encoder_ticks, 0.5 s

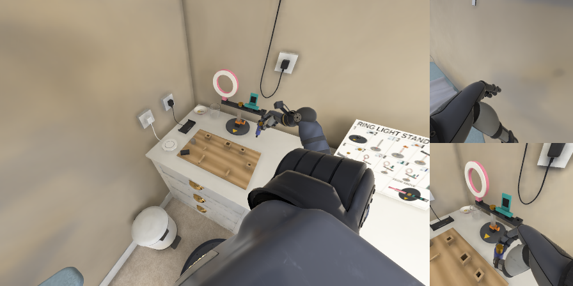R joints -27 31 57 113 56 -70 31, 350 -579 209, 40 33 -85, 63 -77 0, 17, tips 15 30 124, 23 62 125, 6 62 125, -10 42 56, -22 41 51. L joints 72 117 -68 135 46 -53 133, 428 500 429, 76 -21 -61, -26 -96 0, 96, tips 15 12 123, 21 -106 124, 4 -106 125, -13 -107 122, -28 -104 102. Torso joints 795. Base. Head -42 49. Camera 108 -52 703, 48 -43 -76, -67 -74 0
1744,2405,2701,3331,2681,1254,2402,17,15,30,124,23,62,125,6,62,125,-10,42,56,-22,41,51,2863,3383,1273,3587,2568,1446,3561,96,15,12,123,21,-106,124,4,-106,125,-13,-107,122,-28,-104,102,795,0,0,2048,1571,2610

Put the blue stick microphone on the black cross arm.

1845,2605,2683,3112,2733,1231,2376,2,16,48,119,22,53,122,5,54,122,-10,43,56,-22,41,51,2863,3384,1272,3587,2567,1446,3561,96,15,12,123,21,-106,124,4,-106,125,-13,-107,122,-28,-104,102,795,0,0,2048,1571,2610
